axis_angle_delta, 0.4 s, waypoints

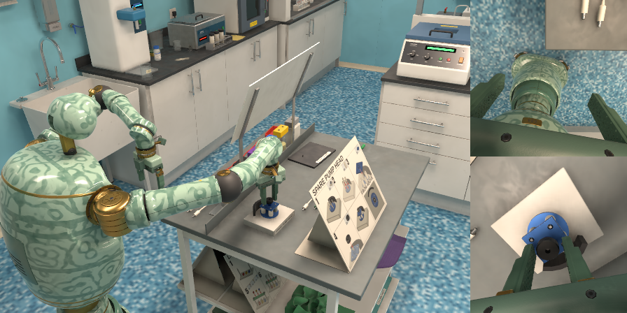R 633 -318 97, 0 0 -100, -97 25 0, 36. L 349 -6 169, 0 0 -100, 0 -100 0, 110. Base. Camera -363 -1192 1030, 60 63 -49, 71 -71 -4

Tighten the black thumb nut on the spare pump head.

right position: 0.0 0.0 0.0; rotation: 0.00 0.00 1.00 41.6; gripper: 2.2
left position: 0.0 0.0 0.0
